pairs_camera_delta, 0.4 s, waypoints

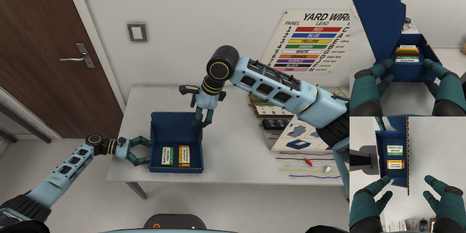R 85 -8 559, -15 56 82, 2 -82 56, 67, tips 18 -42 131, 19 42 131, -19 42 131, -19 -42 131. L -120 158 683, 96 18 23, -1 80 -59, 60, tips 19 38 132, 19 -38 131, -19 -38 131, -19 38 131. Base. Head 1 53. Camera 1502, 0 -60 -80

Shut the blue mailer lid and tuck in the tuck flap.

R: position x=-63 y=+38 z=-24 rotation rx=+2.1 ry=+7.3 rz=-5.0 grip=+3 thumb thumb_x=+0 thumb_y=-2 thumb_z=+0 index index_x=+0 index_y=+2 index_z=+0 middle middle_x=+0 middle_y=+2 middle_z=+0 ring ring_x=+0 ring_y=-2 ring_z=+0 | L: position x=-1 y=+7 z=+6 rotation rx=-0.2 ry=-1.0 rz=+0.8 grip=+1 thumb thumb_x=-4 thumb_y=+1 thumb_z=+0 index index_x=+0 index_y=+0 index_z=+0 middle middle_x=+0 middle_y=+1 middle_z=+0 ring ring_x=+0 ring_y=+0 ring_z=+0 | base forward=+0 left=+0 turn_left=+0.0
